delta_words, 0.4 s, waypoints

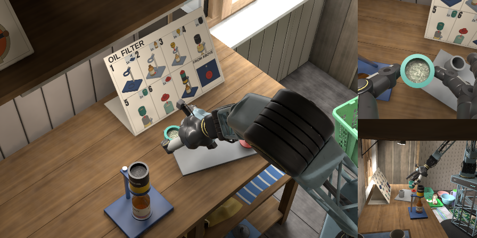R 3 1263 971, -50 76 42, 64 0 76, 52, tips 0 -39 176, 30 95 176, 0 36 178, -30 97 176. Camera 1480, 1 77 63, 100 -1 0

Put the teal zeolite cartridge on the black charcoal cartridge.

R left 74 up 96 near 69 ccw 10 close 15t500511498i500500500m500483496r500500500
